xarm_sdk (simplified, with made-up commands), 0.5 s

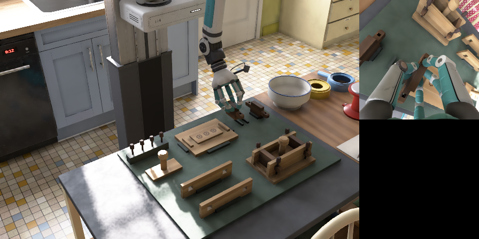R 506 65 110, 62 -1 -78, -26 -95 -19, 22, tips 0 -14 147, 24 -7 146, 9 15 146, -14 22 146, -23 -8 146. Base. Camera 1451 -829 956, -68 46 -57, 57 82 -2
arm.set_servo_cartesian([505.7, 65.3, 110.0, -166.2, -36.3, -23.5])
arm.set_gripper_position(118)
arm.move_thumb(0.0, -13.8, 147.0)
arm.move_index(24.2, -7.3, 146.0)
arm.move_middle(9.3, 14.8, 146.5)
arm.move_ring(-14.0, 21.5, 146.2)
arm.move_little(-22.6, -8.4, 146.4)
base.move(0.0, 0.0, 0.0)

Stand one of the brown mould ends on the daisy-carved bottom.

arm.set_servo_cartesian([507.1, -59.8, 115.3, -166.2, -36.8, -23.9])
arm.set_gripper_position(38)
arm.move_thumb(0.0, -9.7, 144.8)
arm.move_index(20.7, -6.6, 144.7)
arm.move_middle(8.8, 9.0, 144.1)
arm.move_ring(-14.0, 16.5, 145.2)
arm.move_little(-21.6, -5.3, 145.4)
